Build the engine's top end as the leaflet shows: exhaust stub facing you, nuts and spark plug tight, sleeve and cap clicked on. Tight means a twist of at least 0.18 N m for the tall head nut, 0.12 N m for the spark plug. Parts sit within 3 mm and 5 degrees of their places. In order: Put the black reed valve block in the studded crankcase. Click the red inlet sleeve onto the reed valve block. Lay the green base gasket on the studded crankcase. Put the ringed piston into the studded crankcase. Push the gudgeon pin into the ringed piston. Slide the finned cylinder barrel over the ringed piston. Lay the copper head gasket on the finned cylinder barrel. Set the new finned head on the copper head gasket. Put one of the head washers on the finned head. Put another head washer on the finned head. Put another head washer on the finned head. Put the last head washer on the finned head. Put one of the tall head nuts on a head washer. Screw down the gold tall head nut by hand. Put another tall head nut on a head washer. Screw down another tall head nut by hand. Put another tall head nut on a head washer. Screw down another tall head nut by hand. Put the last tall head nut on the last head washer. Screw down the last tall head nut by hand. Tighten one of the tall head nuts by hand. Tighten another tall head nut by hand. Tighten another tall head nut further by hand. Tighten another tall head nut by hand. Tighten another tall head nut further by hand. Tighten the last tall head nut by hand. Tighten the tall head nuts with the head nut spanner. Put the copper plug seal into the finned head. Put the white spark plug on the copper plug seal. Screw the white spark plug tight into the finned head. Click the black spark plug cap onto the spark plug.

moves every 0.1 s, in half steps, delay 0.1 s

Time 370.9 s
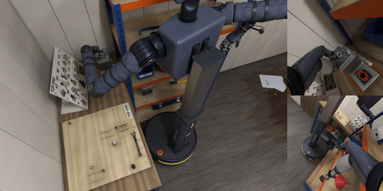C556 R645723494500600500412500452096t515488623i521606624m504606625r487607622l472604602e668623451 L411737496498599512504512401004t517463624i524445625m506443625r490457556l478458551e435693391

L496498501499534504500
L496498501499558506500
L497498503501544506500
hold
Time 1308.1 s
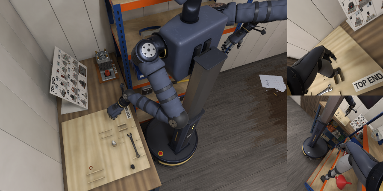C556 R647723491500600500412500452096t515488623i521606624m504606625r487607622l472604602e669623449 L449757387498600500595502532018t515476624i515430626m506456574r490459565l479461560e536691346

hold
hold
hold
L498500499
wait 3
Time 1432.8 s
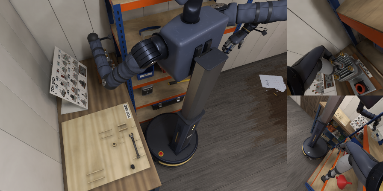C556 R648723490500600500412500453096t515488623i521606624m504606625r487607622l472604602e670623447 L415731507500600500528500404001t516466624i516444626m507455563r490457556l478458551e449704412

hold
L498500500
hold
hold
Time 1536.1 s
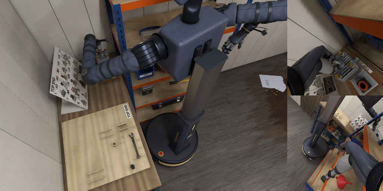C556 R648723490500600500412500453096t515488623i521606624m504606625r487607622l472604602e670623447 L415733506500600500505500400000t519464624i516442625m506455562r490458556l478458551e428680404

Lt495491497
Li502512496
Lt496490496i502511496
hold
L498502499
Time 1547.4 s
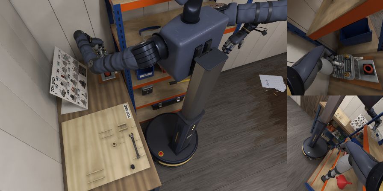C556 R648723490500600500412500453096t515488623i521606624m504606625r487607622l472604602e670623447 L415733507500600500429500430002t514466624i516442626m506455567r490458559l478459553e433682423

L502500500500564500500i501506498
L502500500498556500500t499495498r500500501
L500500500498532500500t498494498
Lm500500499r499500500
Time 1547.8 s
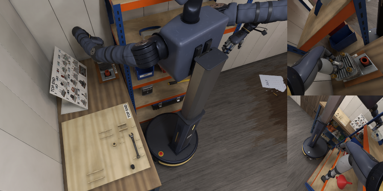C556 R648723490500600500412500453096t515488623i521606624m504606625r487607622l472604602e670623447 L415733507500600500407500464002t516466625i516442625m506455567r490458559l478459553e436675438

Lt498494498i501505498
Lm500501500
hold
Lt499495499
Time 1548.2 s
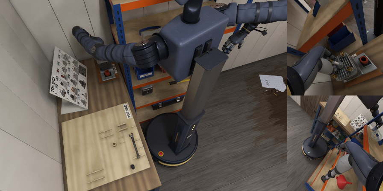C556 R648723490500600500412500453096t515488623i521606624m504606625r487607622l472604602e670623447 L415733507500600499406500465001t515465624i516442625m506456566r490458559l478459553e436673441

hold
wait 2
Lt500497499i501503499
Lt500499500i500501500
Lt500501500i500499500
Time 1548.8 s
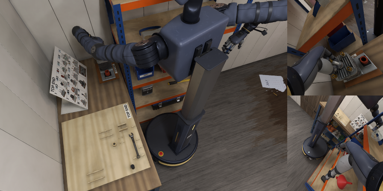C556 R648723490500600500412500453096t515488623i521606624m504606625r487607622l472604602e670623447 L415733507500600499406500465001t515465624i516442625m506456567r490458559l478459553e436673441

Lt500503500i500498500
Lt500504500i500497500
Lt500505500i499495500m500500501r500500501l500500501
Lm500500502r500502503
Lm500499504r500502503l500500502
Lm500499504r501502503l501502503
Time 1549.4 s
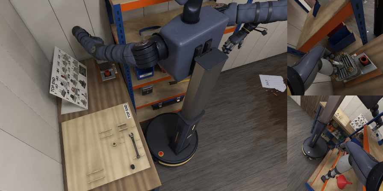C556 R648723490500600500412500453096t515488623i521606624m504606625r487607622l472604602e670623447 L415733507500600499406500465010t515471625i516436625m506456568r490459560l478459554e436673441

Lm500499503r500500502l501502504
L500500500500490500500m500500502r500500502
L500500500500460502500m500500502r500500502
L500500498500430502500r500500502l500500501
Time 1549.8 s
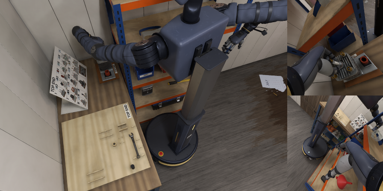C556 R648723490500600500412500453096t515488623i521606624m504606625r487607622l472604602e670623447 L415733507500600499406500465012t515472625i515435625m506455571r490460563l479461558e436674440

L499500496502412500500m500500502l500500501
L497500497502402500500
L500500498502396500500m500501501e503546407
L502500501502392500500e533566433
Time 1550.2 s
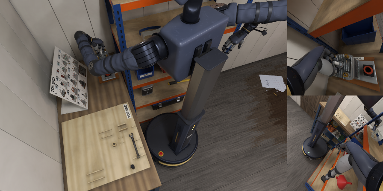C556 R648723490500600500412500453096t515488623i521606624m504606625r487607622l472604602e670623447 L415733507499600499445499416011t515472625i515435625m506456574r490460565l478461559e433685419

L502500501502392500500e552574459
L500500500502394500500
L498498500500394502500e548548501
L498500499499392502500
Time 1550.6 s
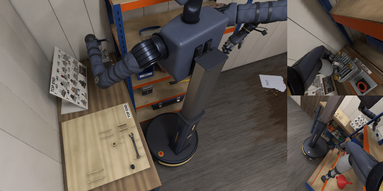C556 R648723490500600500412500453096t515488623i521606624m504606625r487607622l472604602e670623447 L415733507501600499512499401011t515472625i515435625m506457574r490460566l478461559e441698408

L500502500500410502500
L500500502500452502500
hold
hold
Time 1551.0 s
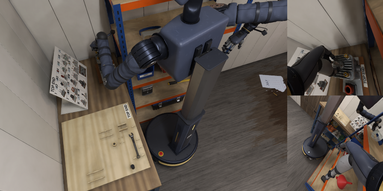C556 R648723490500600500412500453096t515488623i521606624m504606625r487607622l472604602e670623447 L415733507500600501573500431011t515472625i515435625m506457574r490460566l478461559e450705413

hold
hold
hold
Le478484493
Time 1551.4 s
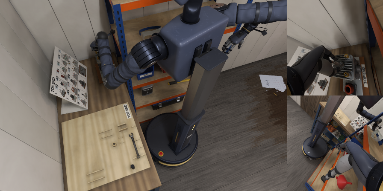C556 R648723490500600500412500453096t515488623i521606624m504606625r487607622l472604602e670623447 L415733507500600500574500433011t515472625i515435625m506457574r490460566l478461559e450705414

Le455466484
Le448456481
Le451454485
Le454452488
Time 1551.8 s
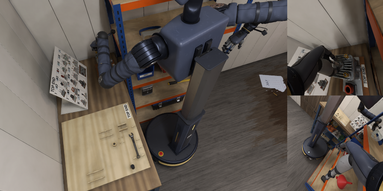C556 R649723490500600500412500453096t515488623i521606624m504606625r487607622l472604602e670623447 L415733507500600500574500433011t515472625i515435625m506457574r490460566l478461559e443699411

Le457452492
Le460450495
Le464450496
Le467450500
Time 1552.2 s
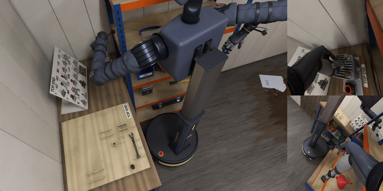C556 R648723490500600500412500453096t515488623i521606624m504606625r487607622l472604602e670623447 L415733507500600500574500433011t515472625i515435625m506457574r490460566l478461559e433688409

Le470450503
Le478462503
hold
L500500500
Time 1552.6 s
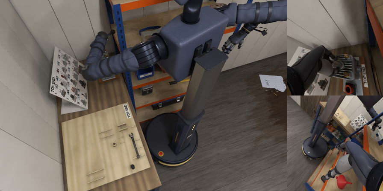C556 R648723490500600500412500453096t515488623i521606624m504606625r487607622l472604602e670623447 L415733507500600500574500433011t515472625i515435625m506457574r490460566l478461559e427678409

hold
hold
Lt500497500i500502500
Lt500494500i500505500
Lt500494500i500505500
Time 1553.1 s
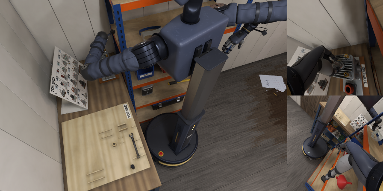C556 R648723490500600500412500453096t515488623i521606624m504606625r487607622l472604602e670623447 L415733507500600500574500433009t515470625i515436626m506457574r490460566l478461559e427678409

Lt500494500i500505500
Lt500499500i500505500
Li501505500
Lt500497499i500502499
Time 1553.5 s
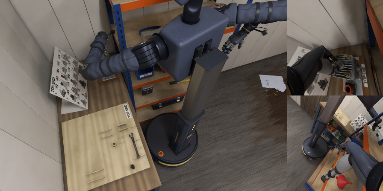C556 R649723490500600500412500453096t515488623i521606624m504606625r487607622l472604602e670623447 L415733507500600500574500433003t515467625i516442626m506457574r490460566l478461559e427678409

Lt501491498i501505498m500500499
Lt501487496i501509496m500500497r500500497l501500497
Lt502486496i502510497
Lm500500497r500500497
Lm500500497r500500497l501499498
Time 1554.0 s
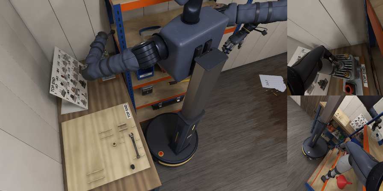C556 R648723490500600500412500453096t515488623i521606624m504606625r487607622l472604602e670623447 L415733506500600500574500433001t515465625i516443625m506456572r490460563l479461557e427678409

Li501511496m500500497l501499498
L500500502500502500500m500500497r500500497l500499498
L500500502500530500500i502511496m500500497r500499497l500500498
L500500502500568498500m500500497l500500498
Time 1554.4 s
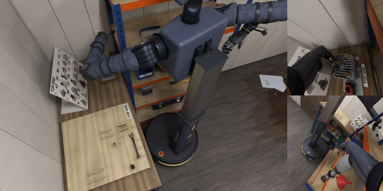C556 R648723490500600500412500453096t515488623i521606624m504606625r487607622l472604602e670623447 L415733506500600500574500432001t515465625i516443625m507456568r490460560l479460555e427678409

L502500500500584498500m500500497r500499498l500499498e480458476
L502500500500580500500t500489497i502509497m500500497l500499498
L502500501500574500500t498491497m500499498r500499499
L505500503502550500500t497491497m500499498l500499499
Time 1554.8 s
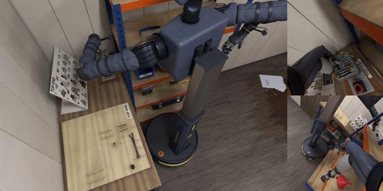C556 R648723490500600500412500453096t515488623i521606624m504606625r487607622l472604602e670623447 L415733506500600499528499404000t518464625i516442626m507456564r490459557l478459552e424671405

Lt496491497r499499499
Lt496489496i501510496r499499499
Lt498490497i501509497r500499499
Lt498494498i500506498
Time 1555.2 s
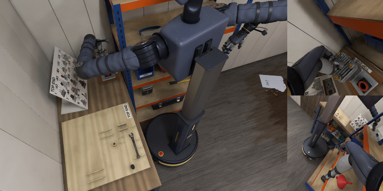C556 R649723490500600500412500453096t515488623i521606624m504606625r487607622l472604602e670623447 L415733507500600500506500400001t516465625i517443626m507455563r490458556l478458551e423670405

Li501505498m500500502r500500501l501501501
L498500500498512500500t499492498i501507498r500500502
L498500500498538500500t499490497i501508497r500500501
L498500500500562500500t499490497i502510497
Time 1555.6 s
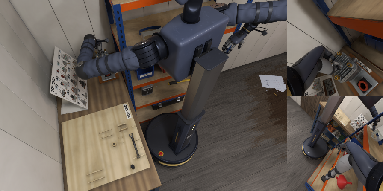C556 R649723490500600500412500453096t515488623i521606624m504606625r487607622l472604602e670623447 L415733507500600499503499400002t516465625i516442625m507455564r490458557l479459552e423670405

L498500500500576500500t498489496i502511496m500500499r500499499l500499499
L500500500500580500500t497488496i502513496
L502500501501554498500r499499499
L502500501501522498500m500500499
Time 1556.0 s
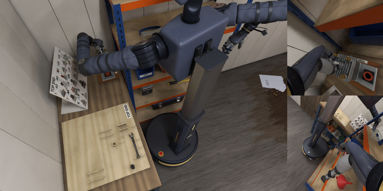C556 R648723490500600500412500453096t515488623i521606624m504606625r487607622l472604602e670623447 L415733507499600499453499412001t518464624i516442626m507455564r490457557l478458551e425671413

Lt495488496
hold
L500500500500504500500
L500500500498532500500
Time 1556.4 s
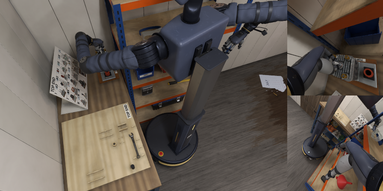C556 R648723490500600500412500453096t515488623i521606624m504606625r487607622l472604602e670623447 L415733507500600500445500416001t518465624i516442626m507455563r489457556l478458551e426672416

L499502502499566502500
L499502502500582502500
L499502502500582500500t494489496i502513495r500500499
L499500502498556500500
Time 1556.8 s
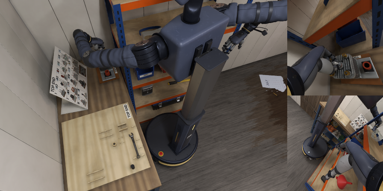C556 R649723490500600500412500453096t515488623i521606624m504606625r487607622l472604602e670623447 L416733506500600500417500444000t518464624i516443626m507455563r489457556l478458551e429671428

L499500504498522500500
L499500502
L499500502
hold
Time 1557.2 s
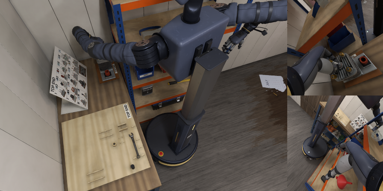C556 R649723490500600500412500453096t515488623i521606624m504606625r487607622l472604602e670623447 L416733506500600500406500466000t519464624i516443625m507455563r490457556l478458551e433669439

hold
hold
hold
hold
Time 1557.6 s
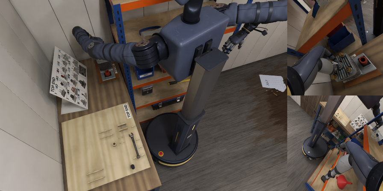C556 R649723490500600500412500453096t515488623i521606624m504606625r487607622l472604602e670623447 L416733506500600499406500466000t518463624i516444625m507455563r490457556l478458551e433669439

L499502502500500500500
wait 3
Lt496493498i502508497
Lt499498500i500502500
Lt500501500i500499500
Lt499502500i499497500
Lt499504500i499496500
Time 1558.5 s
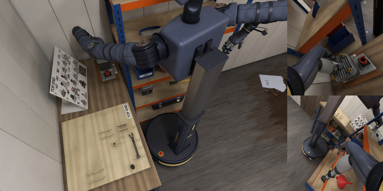C556 R649723490500600500412500453096t515488623i521606624m504606625r487607622l472604602e670623447 L416733506500600499406500466000t518464625i516443626m507455563r490457556l478458551e433669439

Lt498505500i499494500m500500501r500500501l500500501
Lt498506500i500494500m500501505r500502504l500502504
Lt498504500i500496500m500501504r500501503l500501503
Lm499501507r500502506l501502505
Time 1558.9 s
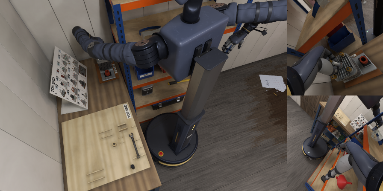C556 R648723490500600500412500453096t515488623i521606624m504606625r487607622l472604602e670623447 L416734507500600499406500466009t517470625i515437625m507456565r490458558l478459552e433669439

Lm499500504r500500504l500500503
L500500500500490500500m500499504r500500504l500500503
L499500502500460500500m500500502r500500502l500500502
L496500501500432500500m500500502r500500502
